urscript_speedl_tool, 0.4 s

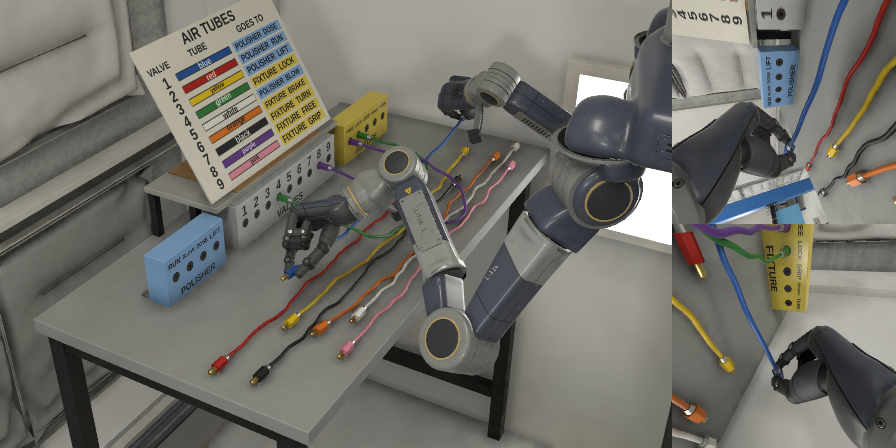R 268 837 1846, 33 65 69, -90 -1 44, 1, tips 17 35 124, 21 58 126, 7 45 63, -10 43 55, -22 42 50. L -79 838 1252, -43 65 -63, 82 0 -57, 1, tips 16 -36 124, 20 -58 126, 7 -45 62, -10 -43 56, -22 -42 51. Base. Camera 933, -1 52 86, 100 1 0

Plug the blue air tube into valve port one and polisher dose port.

speedl(in_tool([0.048, 0.051, -0.148, -0.36, -0.01, -0.30]), a=5) # right
rq_move(254) # right
set_thumb([0.007, 0.022, -0.012]) # right
set_index([0.005, -0.023, -0.015]) # right
set_middle([0.000, 0.000, 0.000]) # right
set_ring([0.000, 0.000, 0.000]) # right
set_little([0.000, 0.000, 0.000]) # right
speedl(in_tool([-0.042, -0.039, -0.039, 0.36, 0.00, 0.32]), a=5) # left
rq_move(255) # left
set_thumb([0.010, -0.019, -0.014]) # left
set_index([0.006, 0.022, -0.017]) # left
set_middle([0.000, 0.000, 0.000]) # left
set_ring([0.000, 0.000, 0.000]) # left
set_little([0.000, 0.000, 0.000]) # left
set_base([0.000, 0.000, 0.000])
